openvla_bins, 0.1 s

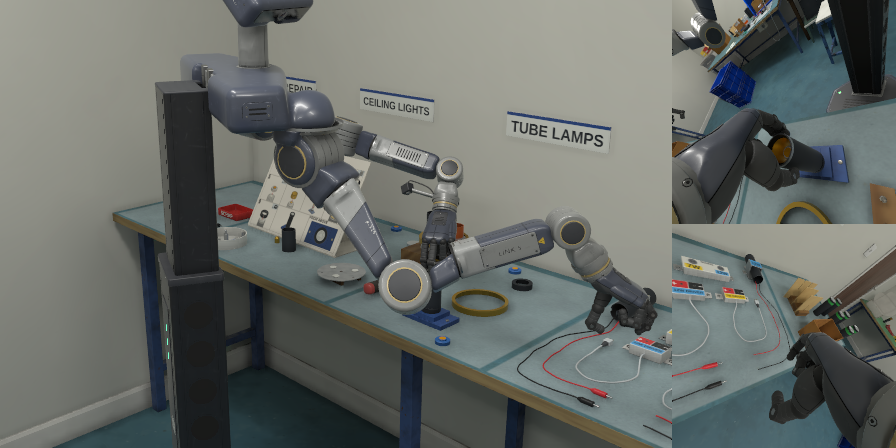R 518 201 1515, 0 95 32, 100 3 -8, 34, tips 15 13 111, 15 81 112, 7 43 74, -10 40 66, -21 39 59. L 233 105 1990, 3 95 30, 34 -29 90, 50, tips 15 -14 124, 24 -78 126, 6 -79 126, -10 -43 56, -22 -42 51. Base. Camera 858, 0 -95 -31

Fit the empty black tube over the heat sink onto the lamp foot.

128 128 128 128 128 128 92 128 128 128 128 128 128 128 128 128 128 128 128 128 128 128 127 128 128 126 93 116 131 128 128 128 128 128 128 128 128 128 128 128 128 128 128 128 128 128 128
